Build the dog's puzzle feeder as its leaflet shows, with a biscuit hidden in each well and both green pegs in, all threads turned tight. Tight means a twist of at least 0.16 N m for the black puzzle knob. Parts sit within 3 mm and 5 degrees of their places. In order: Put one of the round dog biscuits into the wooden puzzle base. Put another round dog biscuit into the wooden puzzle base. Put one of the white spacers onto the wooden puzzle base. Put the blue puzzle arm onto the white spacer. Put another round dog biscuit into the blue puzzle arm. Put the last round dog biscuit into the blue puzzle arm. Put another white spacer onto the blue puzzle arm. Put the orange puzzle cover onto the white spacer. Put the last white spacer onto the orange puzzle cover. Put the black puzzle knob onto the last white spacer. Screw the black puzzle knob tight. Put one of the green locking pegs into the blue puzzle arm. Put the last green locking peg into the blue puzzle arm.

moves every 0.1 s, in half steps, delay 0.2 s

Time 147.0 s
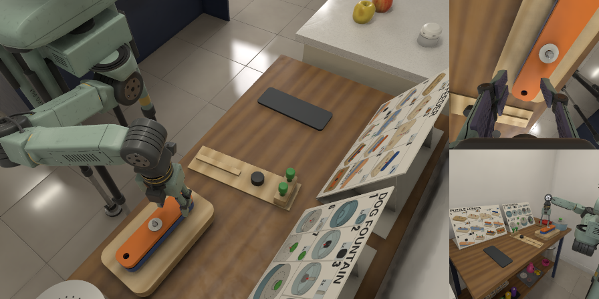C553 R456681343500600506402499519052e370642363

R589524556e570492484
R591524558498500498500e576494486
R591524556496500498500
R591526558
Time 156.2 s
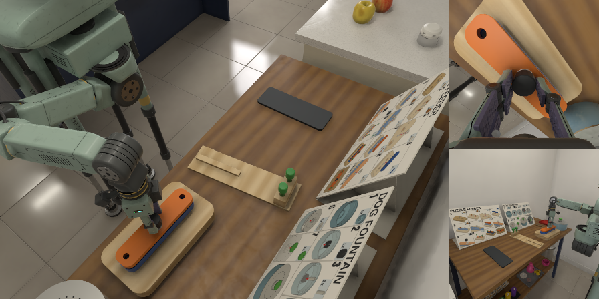C553 R441685334500600500517500401039e360639370

R500500500500492500500
R500500500500456500500
R500500500500414500500
R500500500500396500500e502540480
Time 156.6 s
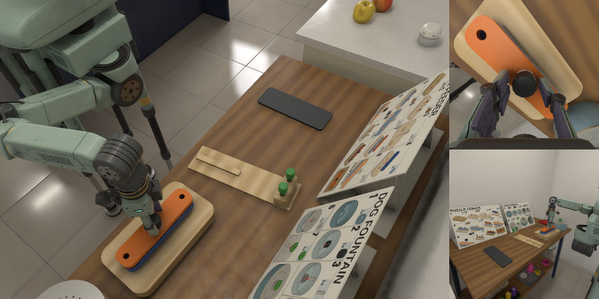C553 R441685334500600500522500402047e359639370

R500502500500394502500
R500502500500392502500e502508496
R500500500500390500500
R500498500500392500500e498494504
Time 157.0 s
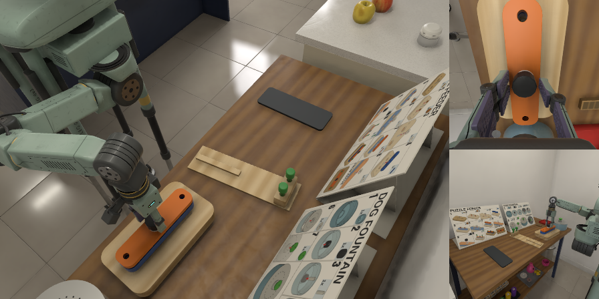C553 R441685334500600500583500444047e360646367

R500500500500390500500
R500500500500390500500e500494502
R500502500500392500500e500496502
R498500500500390500500e500500500
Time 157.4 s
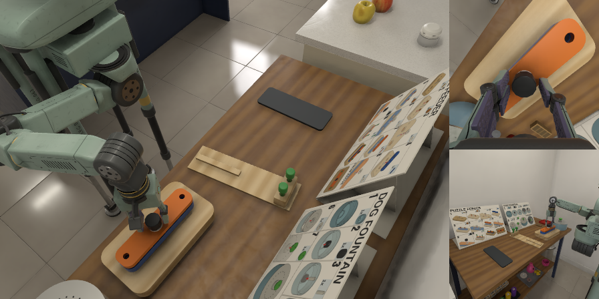C553 R441685334500600500598500521047e360646367

R500500500500390500500e500498500
R500500500500390500500
R500500500500392500500e500496502
R500500500500390500500
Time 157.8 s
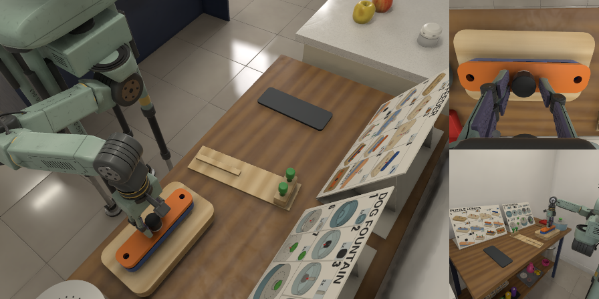C553 R441685334500600500552500585047e360646367

R500498500500390500500e500494502
R500500500500388500500e502496500
R500500498500390502500e502500498
R500502500500392500500e502498500
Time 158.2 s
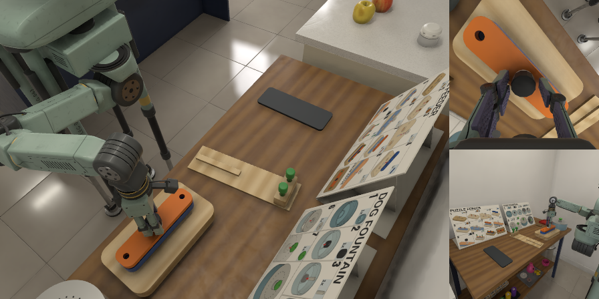C553 R441685334500600500474500597047e360646367

R500500500500390500500
R498498500500390500500e500496502
R500500500500390500500e502498500
R500500500500390500500e500494502
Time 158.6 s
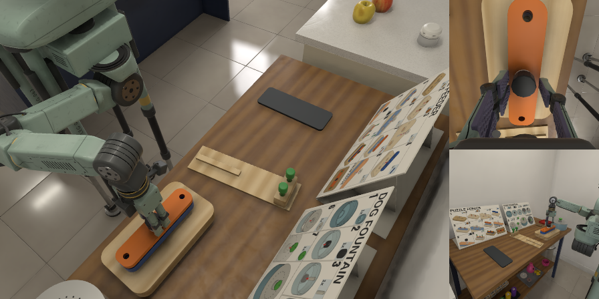C553 R441685334500600500413500549047e360646367

R500502500500390500500e500500500
R500500500500392502500e502502498
R500500500500396500482e500496502
R500498500500428500500
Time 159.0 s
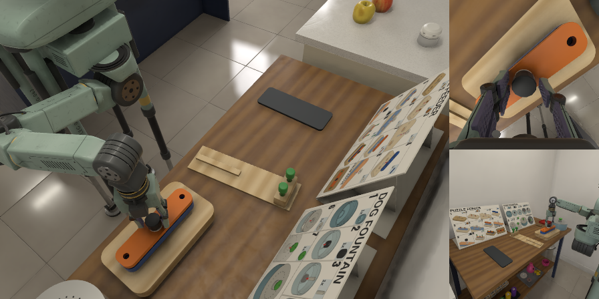C553 R441685334500600500404500471047e360646367

R498498500500466500500
R500498500500488500500
hold
hold
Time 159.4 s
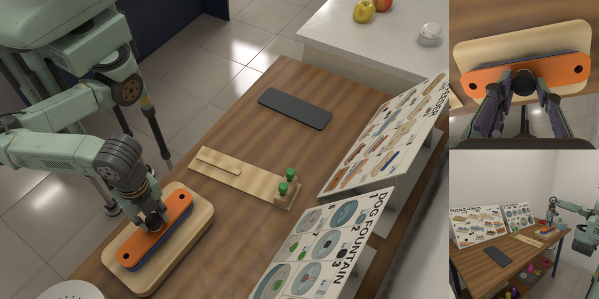C553 R441685334500600500426500433037e360646367

R500500500500500500492
hold
hold
R500500500500544500500
R500500500500588500500e498464516
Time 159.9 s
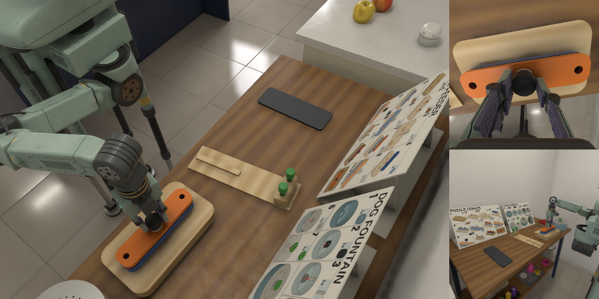C553 R441685334500600500426500433036e360646367

R500500500500606500500
R500500500500606500500
R500500500500608500500e500492504
R500500500500608500500
